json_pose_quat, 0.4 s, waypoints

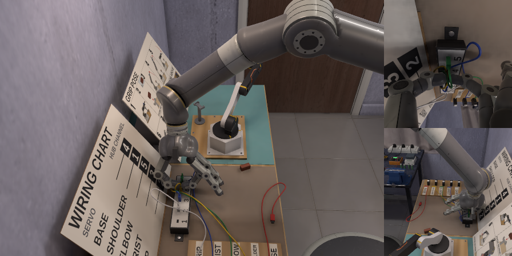R 674 242 44, -17 35 -92, -93 -35 4, 2, tips 0 -15 157, 30 114 166, 0 10 159, -30 113 165. Camera 321 830 888, 34 -66 -66, -91 -42 -5
{"arm": {"position": [0.674, 0.242, 0.044], "rotation": [0.098, -0.804, 0.560, 0.174], "gripper": 0.002, "thumb": [0.000, -0.015, 0.157], "index": [0.030, 0.114, 0.166], "middle": [0.000, 0.010, 0.159], "ring": [-0.030, 0.113, 0.165]}}

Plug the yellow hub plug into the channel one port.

{"arm": {"position": [0.674, 0.242, 0.052], "gripper": 0.000, "thumb": [0.000, 0.000, 0.149], "index": [0.030, 0.101, 0.174], "middle": [0.000, -0.013, 0.144], "ring": [-0.030, 0.101, 0.172]}}
